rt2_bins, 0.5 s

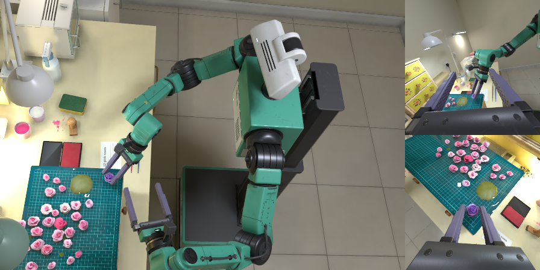R 524 171 196, 50 39 -78, 62 -78 1, 35. L 419 301 412, 30 -95 -7, -93 -28 -23, 80. Camera 432 765 1589, -13 -48 -87, -99 2 14

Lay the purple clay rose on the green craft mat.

0 128 132 109 128 129 130 152 128 128 128 128 128 128 0
